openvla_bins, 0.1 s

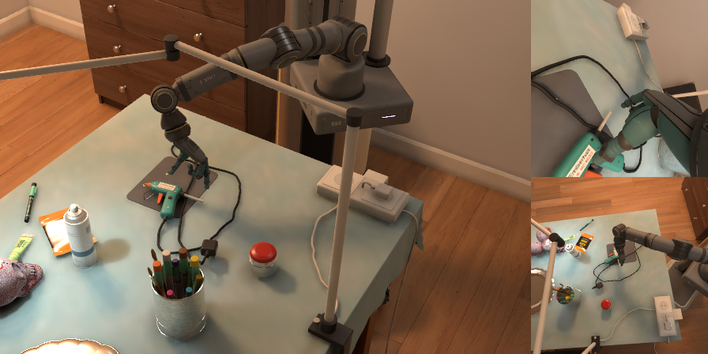R -192 4 1725, -26 84 47, 92 37 -15, 61, tips 13 -10 103, 13 89 104, 5 37 62. Camera 1188, 2 -76 -65

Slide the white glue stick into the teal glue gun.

127 134 130 130 126 131 192 128 128 128 128 128 128 128 128 128
